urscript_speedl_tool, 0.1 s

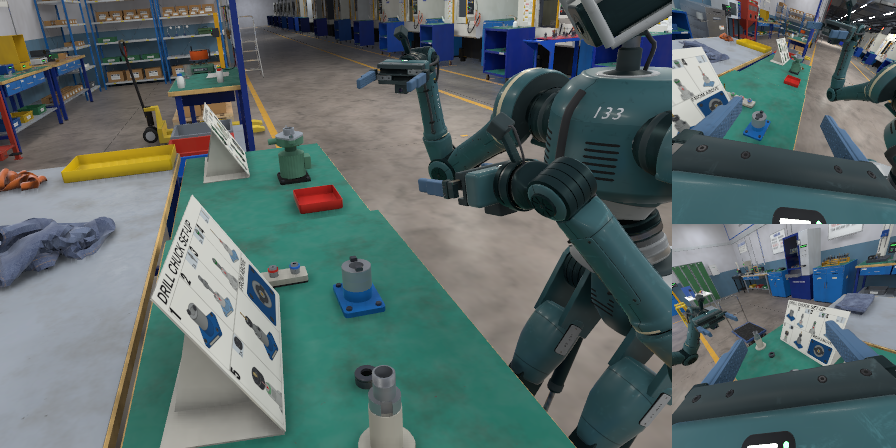R 96 170 1171, -51 12 -85, -86 -4 51, 110. L 173 265 785, -41 19 89, 91 -1 42, 110. Base. Camera 1406, -3 39 92, 100 7 0

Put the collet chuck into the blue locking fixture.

speedl(in_tool([0.000, 0.000, 0.000, 0.00, 0.00, 0.00]), a=5) # right
rq_move(0) # right
speedl(in_tool([0.000, 0.000, 0.000, 0.00, 0.00, 0.00]), a=5) # left
rq_move(0) # left
set_base([0.123, -0.160, -0.12])
